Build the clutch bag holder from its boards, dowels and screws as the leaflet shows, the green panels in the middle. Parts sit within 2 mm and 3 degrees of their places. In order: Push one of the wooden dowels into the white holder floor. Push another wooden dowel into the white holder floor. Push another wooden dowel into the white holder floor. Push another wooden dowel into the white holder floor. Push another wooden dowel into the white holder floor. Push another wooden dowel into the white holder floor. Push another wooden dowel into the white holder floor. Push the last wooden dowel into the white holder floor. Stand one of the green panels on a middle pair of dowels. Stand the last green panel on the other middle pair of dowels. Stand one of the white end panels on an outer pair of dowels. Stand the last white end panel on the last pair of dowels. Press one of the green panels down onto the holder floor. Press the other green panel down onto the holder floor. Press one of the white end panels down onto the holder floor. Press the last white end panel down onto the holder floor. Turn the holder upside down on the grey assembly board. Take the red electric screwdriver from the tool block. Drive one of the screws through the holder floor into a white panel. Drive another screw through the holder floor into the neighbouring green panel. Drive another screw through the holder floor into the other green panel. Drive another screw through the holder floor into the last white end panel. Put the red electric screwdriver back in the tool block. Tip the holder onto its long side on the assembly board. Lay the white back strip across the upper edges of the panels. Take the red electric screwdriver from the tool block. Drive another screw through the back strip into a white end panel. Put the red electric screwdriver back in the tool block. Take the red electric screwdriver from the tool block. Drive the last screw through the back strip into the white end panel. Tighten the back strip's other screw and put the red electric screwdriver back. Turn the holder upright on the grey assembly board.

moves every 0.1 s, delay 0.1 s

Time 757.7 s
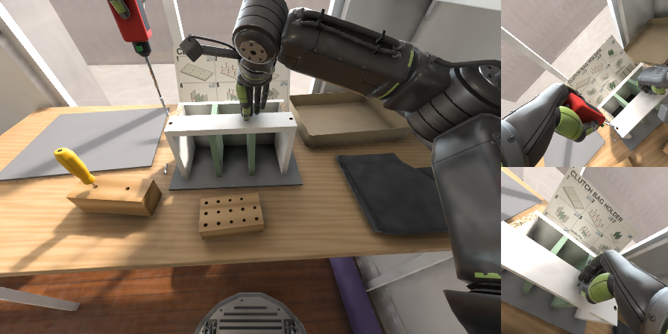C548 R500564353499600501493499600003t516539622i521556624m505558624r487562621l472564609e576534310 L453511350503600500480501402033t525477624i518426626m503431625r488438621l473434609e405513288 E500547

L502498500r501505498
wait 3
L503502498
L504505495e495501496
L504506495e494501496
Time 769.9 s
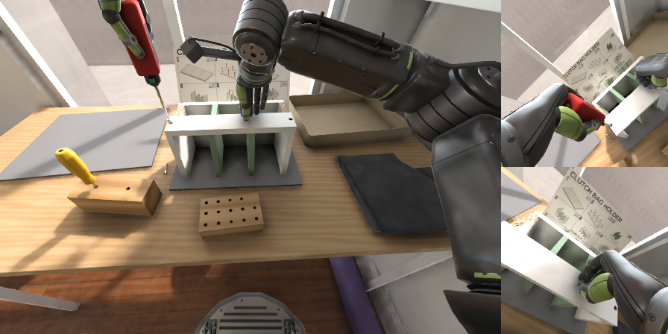C547 R500564354499600502493498600003t516539622i521556624m505558624r487562621l472564609e576535311 L452525349505600501482502402032t528476624i517426626m503432624r488439620l473434609e396521287 E500547

L500512503
L500512503
L500512503m501511497r500501500
L500512503
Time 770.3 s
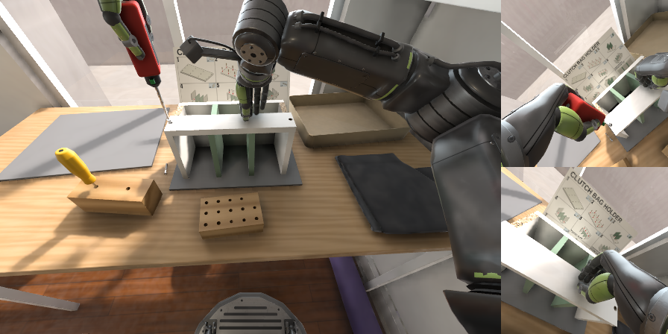C547 R500564354499600502493498600003t516539622i521556624m505558624r487562621l472564609e576535311 L452525349505600502483502402032t529476624i517426626m503433624r488440620l473434609e396521287 E500547

L500513503
L500512503i504533488r500499500
Lt493455479i503531490m501511496r499500500
hold
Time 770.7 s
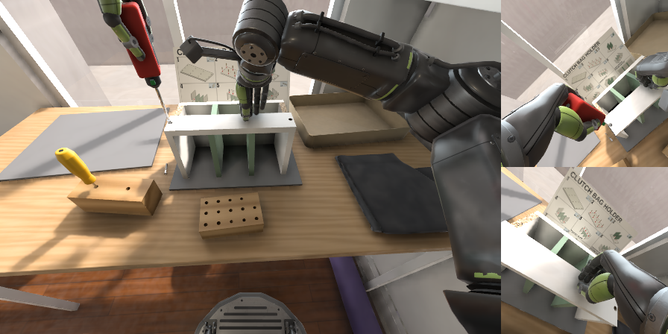C547 R500564354499600502493498600003t516539622i521556624m505558624r487562621l472564609e576535311 L452526349505600502483502401032t529476624i520426626m503433625r488439620l473434609e396522287 E500547

Lt491455479m501510496r500502500
Lt487457480i504531490r501500500
Lr500498501
hold
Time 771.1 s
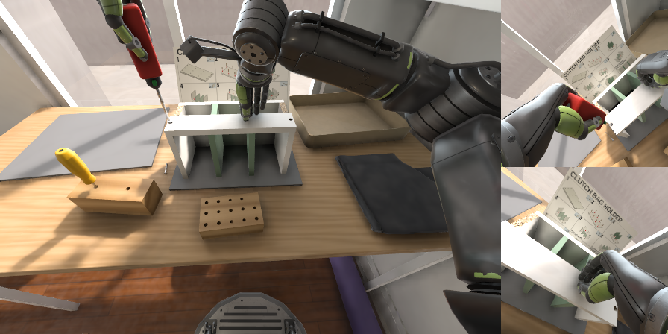C547 R500564354499600502493498600003t516539622i521556624m505558624r487562621l472564609e576535311 L451526349504600502483502401029t535474623i516426625m503435624r488440620l473434609e396522287 E500547

Lt485457480r500499500
hold
hold
Lt484457480r500502499
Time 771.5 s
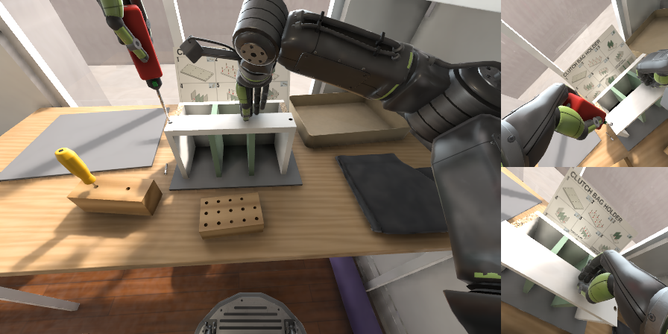C547 R500564354499600502493498600003t516539622i521556624m505558624r487562621l472564609e576535310 L452527349504600501483502401029t535474623i516426625m503435624r488439621l473434609e396522286 E500547

hold
hold
Lt483456480
hold
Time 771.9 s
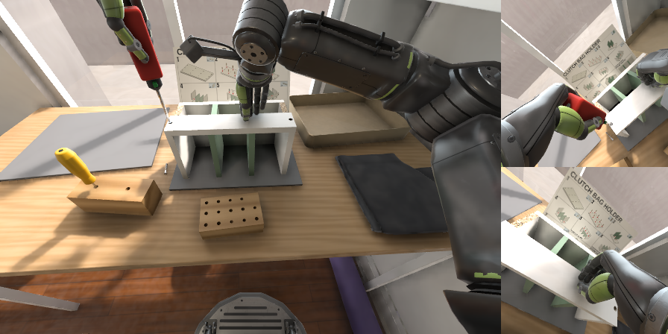C547 R500564354499600502493498600003t516539622i521556624m505558624r487562621l472564609e576535310 L451527349503600501484502401029t535474623i516426625m503435624r488441620l473434609e396522286 E500547

hold
Lt482456479i504532490
hold
hold
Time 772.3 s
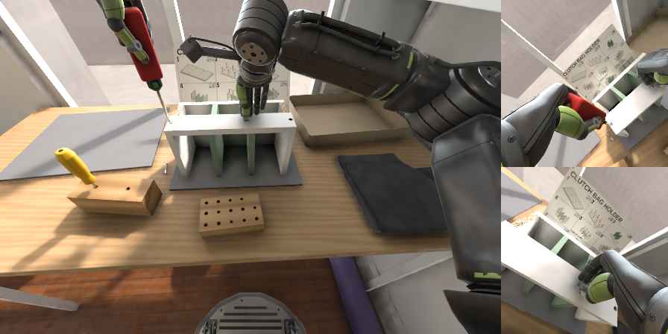C547 R500564353499600502493498600003t516539622i521556624m505558624r487562621l472564609e576535310 L452527349503600501484502401029t535474623i516426625m503435624r488441620l473434609e396522286 E500547

Lt481456479
hold
hold
hold
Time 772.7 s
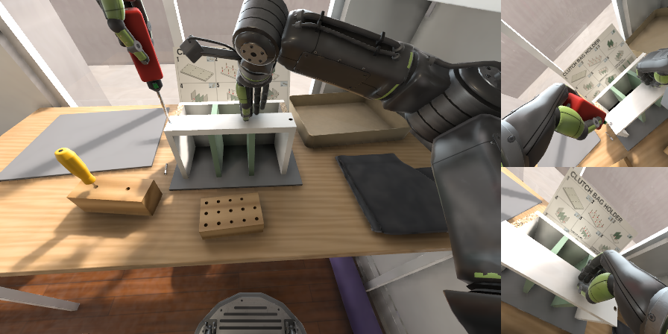C547 R500564353499600502493498600003t516539622i521556624m505558624r487562621l472564609e576535310 L452528349504600501484502401029t534475623i516426625m503435624r488441620l473434609e396522286 E500547

Lt480456478i504532489
hold
hold
hold
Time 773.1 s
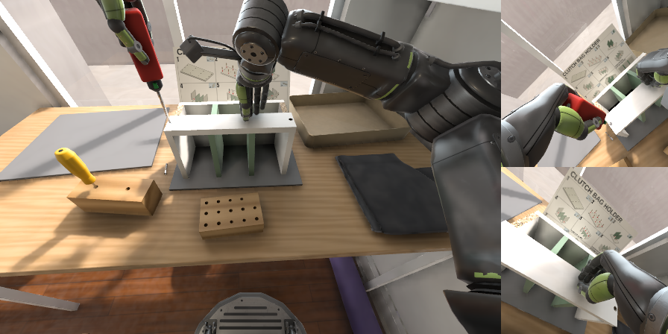C547 R500564353499600502493498600003t516539622i521556624m505558624r487562621l472564609e576535310 L452528349504600501484502401029t534475623i515426625m503434624r488441620l473434609e396522286 E500547

hold
hold
hold
hold
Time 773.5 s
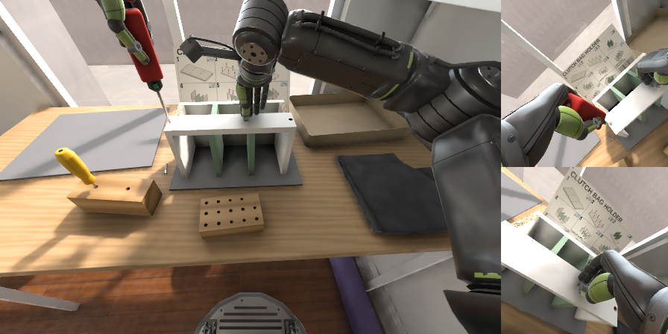C547 R500564353499600502493498600003t516539622i521556624m505558624r487562621l472564609e576535310 L452528349504600501484502401029t534475623i515426625m503434624r488441620l473434609e396522286 E500547

hold
L504498502499496501500t479457480i505532490
L505494502499489501500t478460482i505530491m502508497r500500501e509488501
L505493502500493501500t477462484i504529492m502508497r500499501
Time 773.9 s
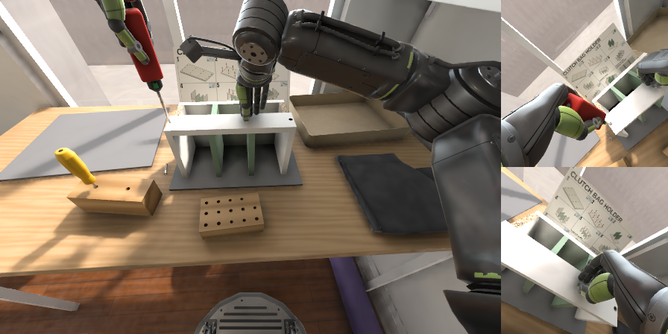C548 R500564353499600502493498600003t516539622i521556624m505558624r487562621l472564609e576535310 L452528349503600500491501400031t532475623i518426626m503434624r488441620l473434609e398520287 E500547

L503493501t478463484i503527492m502508497r500498501
L502493501t481463485i502526493r500498500
L502492500t486464485i501525493r500503499
L502491500t490464487i500523494r501507498
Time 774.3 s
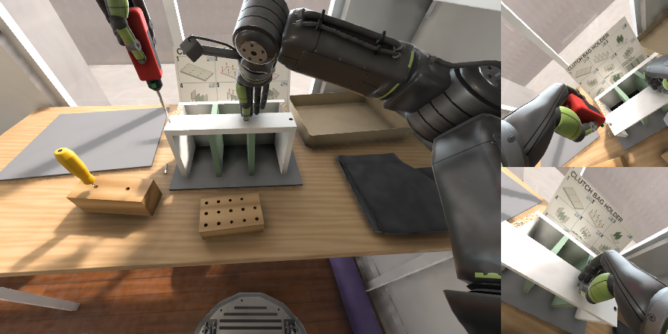C548 R500564353499600502493498600003t516539622i521556624m505558624r487562621l472564609e576534310 L453527349502600500496500400035t519478625i522426626m505429626r487434622l473434609e399519287 E500547

L502488500t493464487i499522494r501508497
L501486500t504463487i498517495m499512496
L500481500500502500500t508462487i498515496
L497484497500505500500t509462487r501509497
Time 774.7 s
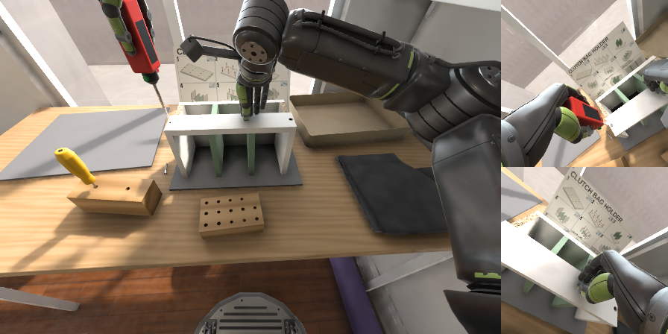C548 R500564353499600502493498600003t516539622i521556624m505558624r487562621l472564609e576535310 L453521349503600501494501400036t511480624i522430626m505429626r487433622l473434609e401516287 E500547

L491493492499509500500t509462487i498517495r501508498
L481508484499513500500
L475523477500517501500t506463486i499519494r500505498
L472532475500517501500
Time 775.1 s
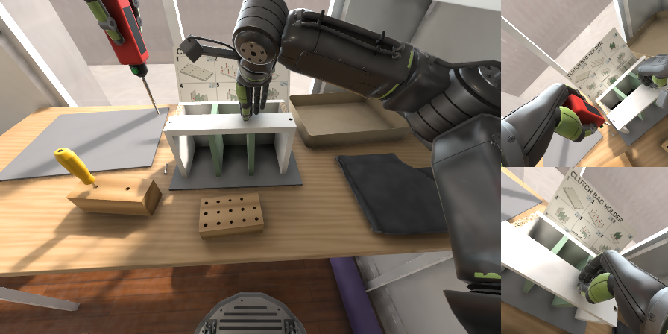C548 R500564353499600502493498600003t516539622i521556624m505558624r487562621l472564609e576535310 L446522343503600500478501402035t521479625i520427626m504430625r488436621l473434609e391522281 E500547

L473535475499516500500t503465487i500522494r500504499e465532469
L474537475499516500500
L474538475499515500500
L474537476499515500500
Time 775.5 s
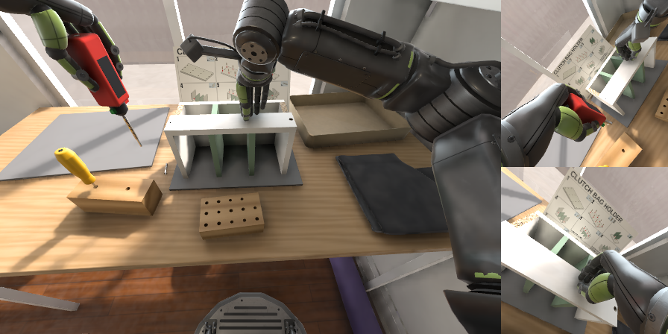C548 R500564353499600502493498600003t516539622i521556624m505558624r487562621l472564609e577535310 L436536333502600500457501409034t526478624i521426626m504431625r487439620l473434609e381533271 E500547

L476535478499516500500
L483525484499514500500
L490514491499510501500t500466488i499523494r500501500
L497506497500505501500
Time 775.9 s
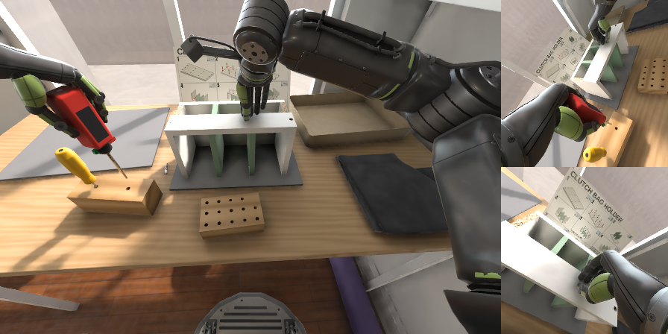C547 R501564354499600502493498600003t516539622i521556624m505558624r487562621l472564609e577535310 L426551324502600499438501421034t527478624i521426626m504431625r487439620l473434609e373545257 E500547

hold
L501499502t500466488r500499500
L501498502499500500500
hold
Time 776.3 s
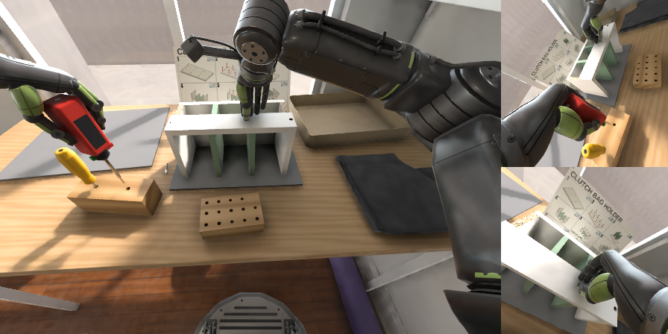C548 R501564354499600502493498600003t516539622i521556624m505558624r487562621l472564609e577535310 L424553322501600499435500424033t529477624i519426626m504431625r487440620l473434609e372546255 E500547

L501500501
L503505499
L505510496
L504510498m500508497r501501500
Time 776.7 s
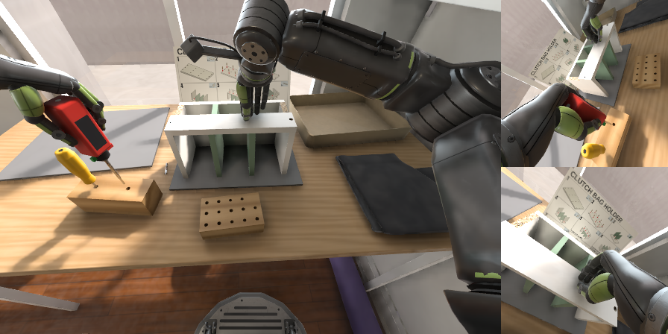C548 R501564353499600502493498600003t516539622i521556624m505558624r487562621l472564609e577535310 L425554322502600499435500424032t531476624i519426626m504432625r487439621l473434609e372546255 E500547

L502509501
L501508502
L501508501
hold
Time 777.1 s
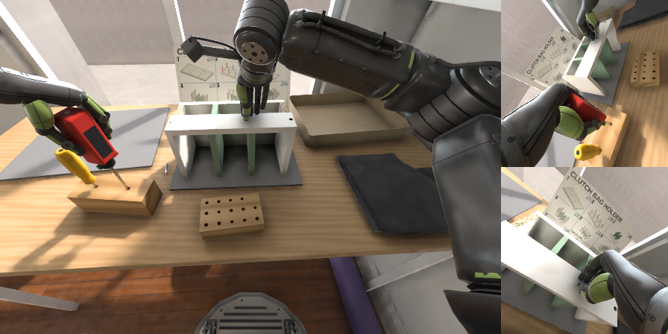C548 R501564354499600502493498600003t516539622i521556624m505558624r487562621l472564609e577535310 L425558321501600499435500424032t531476624i518426626m504432625r488439621l473434609e371548253 E500547

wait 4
L501499502
hold
hold
hold
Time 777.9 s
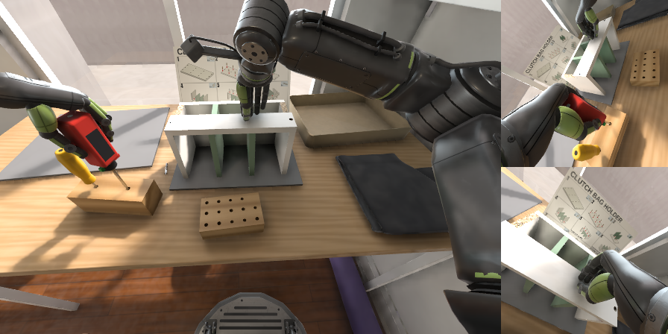C547 R501564354499600502493498600003t516539622i521556624m505558624r487562621l472564609e577535310 L425560321502600499435500424032t531476624i518426626m504432625r488439621l473434609e371548252 E500547

R502513500
R502511501
R502510501
R502508502 L502499501
R502506502
R501505502
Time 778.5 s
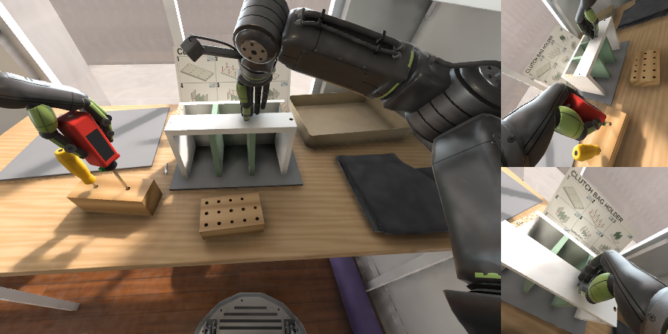C548 R501564354499600501493499600004t517538623i521556624m505558624r487562621l472564609e576534310 L425560321502600499435500424032t531476624i518426626m504432625r488439621l473434609e371548252 E500547

hold
hold
hold
R501505500t498497501
R501504501
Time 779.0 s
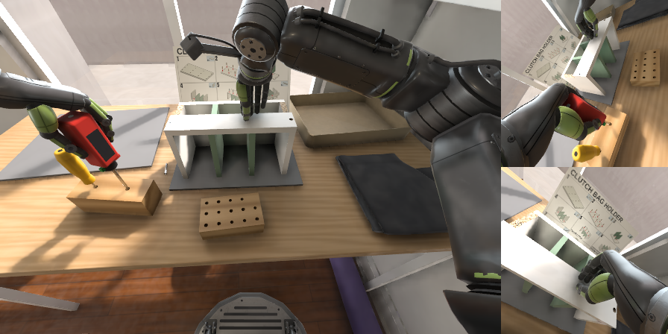C548 R501564354499600501493499600006t517536623i521557624m504559624r487562621l472564609e576534310 L425560321502600499435500424032t531476624i518426626m504432625r488439621l473434609e371548252 E500547

R501503501
R501502501
hold
hold
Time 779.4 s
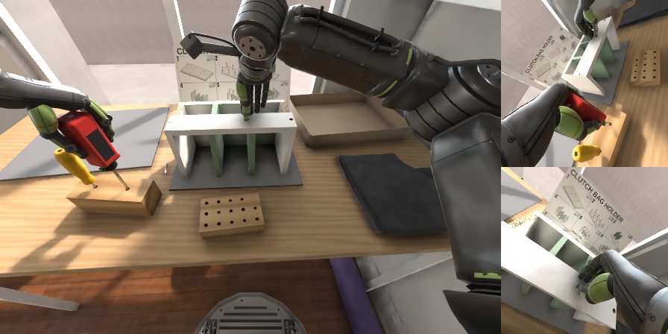C548 R501564354500600500493500600009t516535624i521558625m504559625r487562621l472564609e576534310 L425560321502600498435500424032t531476624i518426626m504432625r488439621l473434609e371548252 E500547

hold
R501502500
R501502501
hold
R501502501
hold
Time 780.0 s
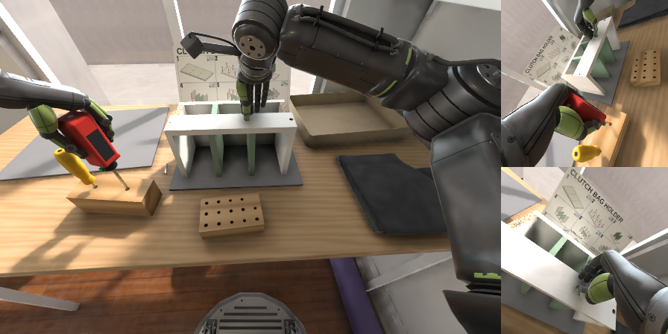C548 R501564355500600500493500600011t516534624i521559625m504560625r487562621l472564609e576534310 L425560321502600498435500424032t531476624i518426626m504432625r488439621l473434609e371548252 E500547

hold
hold
R501498499 L501506499
R501495499t499500500m500502500l500501500 L501515499
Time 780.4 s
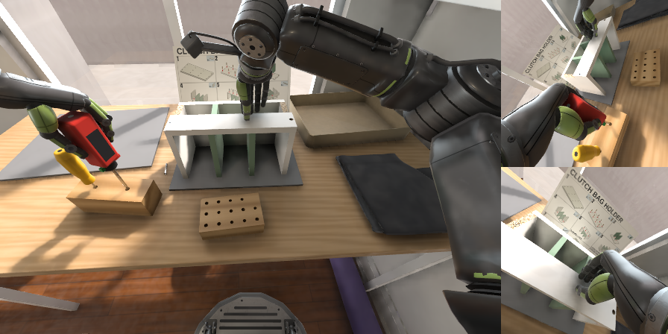C548 R501563355500600500493500600012t515533624i521560625m504560625r487562621l472564609e575534310 L425561321502600498435500424032t531476624i518426626m504432625r488439621l473434609e371548251 E500547

R500491499t500492501i500509501m499509501r500507501l499508502 L501520499
R500490497t500478501i500522501m499522501r500519502l498520501 L500521498
R503492490t500470500i500529500m500526500r501524501l499526498 L500528499t489467489i502523494r500499500
R505493484t500476499i500523499m500519499r500523499l500520497 L500520500t492475493i501518496m500505498
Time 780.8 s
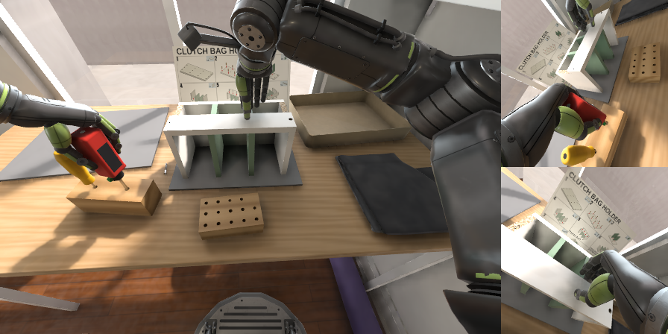C548 R501560353500600500493500600053t515514625i521581627m504581626r487580623l471584610e576533309 L425571321502600498435499424032t530477624i519426626m504432625r488439621l473434609e370551247 E500547

R506495486m500512499r500514498l502511497 L501508499t498491498i500506499m500502499r499500500
Lt504500500i499499500m500500499r500500499l500499500
Rt500498500 Lt504502500i499497500m500498500r500498500l500496500
Lt502504499i499495500m500495500r501495500l500494500
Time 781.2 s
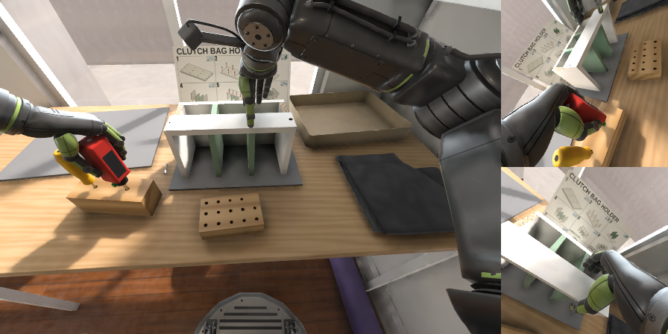C548 R502559350500600500493500600077t515501624i521593625m504593625r487594621l472594607e577532309 L425573321502600498435500424037t532479624i518424626m504431624r488438620l473433609e370551246 E500547

Lt492516500i501484499m500484501r500480501l499479500
Lt489523500i502478499m500481501r500474501l499479499
Lt486522499i503486499l501486498
Lt489506500i502500500r500490500
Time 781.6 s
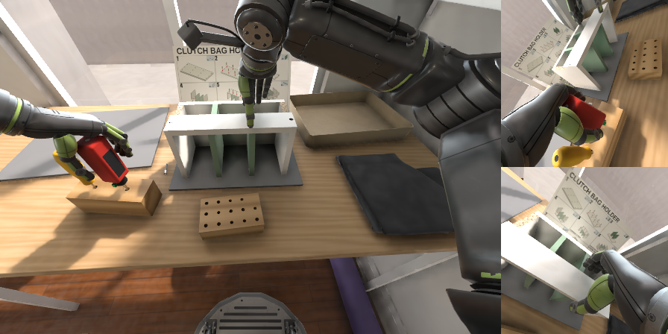C548 R502559350500600500493500600078t515500624i521593625m504593625r487594621l472594607e577532309 L425574321502600498435500424078t521501624i520404625m504412626r488413622l472411609e370551246 E500547

Lt494497500i501506500l501499500
Lt498494501
hold
L501498499t500498500l499498499
L502492499
